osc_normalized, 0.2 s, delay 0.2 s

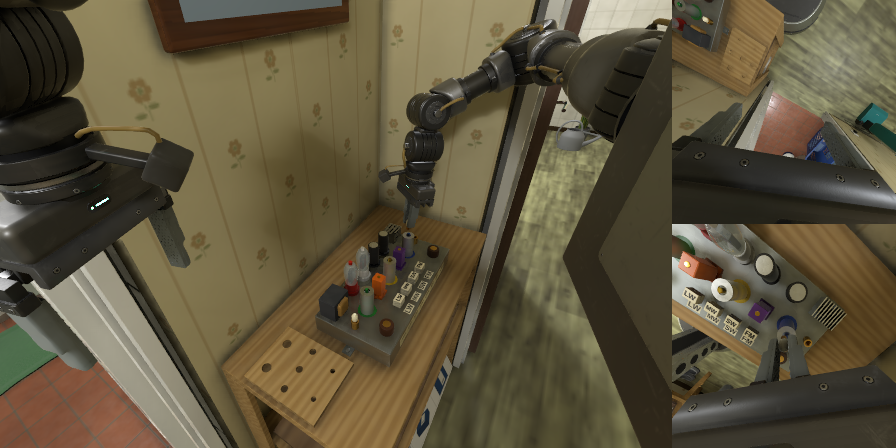R 345 -528 167, 8 6 -99, 53 -85 -1, 13. L 558 62 453, 0 0 -100, 0 100 0, 110. Base. Camera 308 203 671, 26 -78 -58, -96 -28 -6

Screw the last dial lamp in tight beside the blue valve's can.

[-0.036, -0.106, -0.146, 0.011, -0.015, 0.231, 0.81, 0.000, 0.000, 0.000, 0.000, 0.000, 0.000, -1.00, 0.000, 0.000, 0.000]
